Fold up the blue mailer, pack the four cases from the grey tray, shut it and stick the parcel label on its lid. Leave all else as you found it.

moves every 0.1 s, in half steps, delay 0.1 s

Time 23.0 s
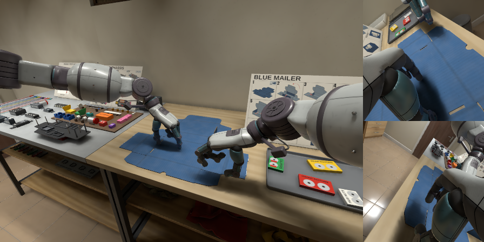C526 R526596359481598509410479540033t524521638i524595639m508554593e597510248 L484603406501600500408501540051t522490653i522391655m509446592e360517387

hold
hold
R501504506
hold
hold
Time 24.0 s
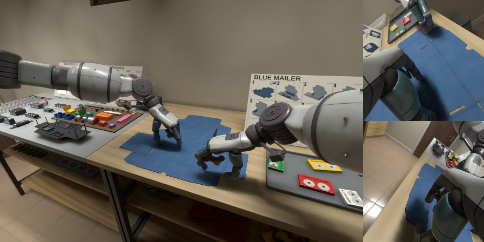C526 R526602360481598508410479539033t524521638i524595639m508554593e595514250 L484603406501600500408501540051t522490653i522391655m509446592e360517387

R498524502
R500520502
R500512502
hold
Rt499499501
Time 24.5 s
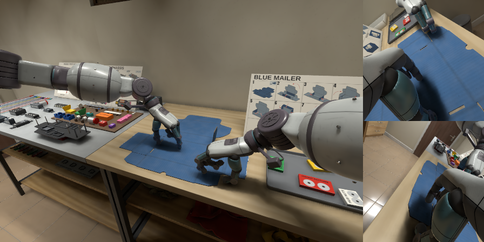C526 R526605360482598509410480539032t524522637i524595639m508554593e595515251 L484603406501600500408501540051t522490653i521391655m509446592e360517387

hold
R496508503
R491508506t499498502
R485506509e498500511
R481504509e498500513
R481504509t500499502e498504513
R487506506
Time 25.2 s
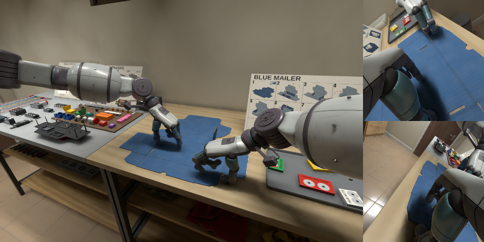C526 R523604361482598508410480539034t522520638i524595639m508554593e595515253 L484603406501600500408501540052t522490653i522391655m509446592e360517387

Rt501500501
hold
hold
R496498503
R494490503t502501500
R493482505
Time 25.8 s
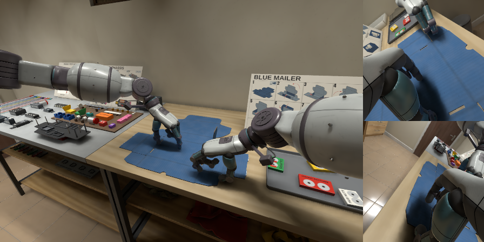C526 R522604361482598508410480539035t523520639i524595639m508554593e595515254 L484603406501600500408501540052t522490653i521391655m509446592e360517387

R493478505t501502499
R491476506t500503499
R489474506
R491482506t499503499
hold
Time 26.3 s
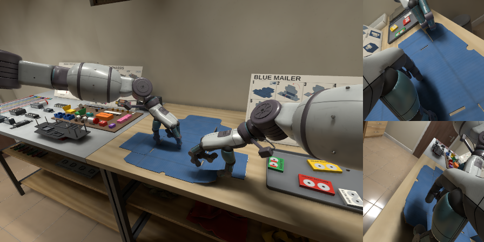C526 R520597362481598509410480539034t525520639i524595639m508554593e595512253 L484603406501600500408501540053t522492653i522391655m509446592e359517387

Rt499504498
Rt498504498
R497500505
R487488508
R476474512t498503499e500486514
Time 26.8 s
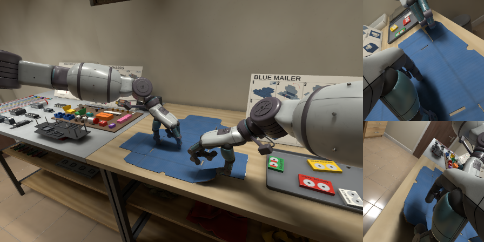C526 R520597362481598509410480539033t524521638i524595639m508554593e595512253 L484603406501600500408501540053t521492653i522391655m509446592e359517387

R465468518e500484522
R457472522e497490527
R451482523t498502500e493498532
R454486525t500499501e492500534
R453500523t501498501e490506536
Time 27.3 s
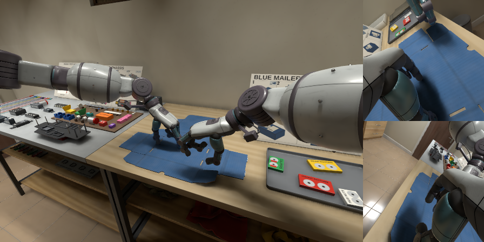C526 R512589366482598509410480539031t522524637i524595639m508554593e595509259 L484603407501600500408501540054t521493653i522391655m509446592e359517387

R453516523e487512539
R453526523t501499500e485516539
R457530522e484518537
R463536519e483520531
R470538515e484522525
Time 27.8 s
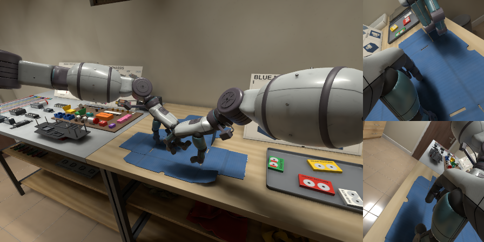C526 R498594372481598508410479539033t524522638i524595639m508554593e590514271 L484603407501600500408501540054t521493653i522391655m509446592e359517387

R478536512e487520519
R483532507e490518514
Re495506505
R502498502
R514480498
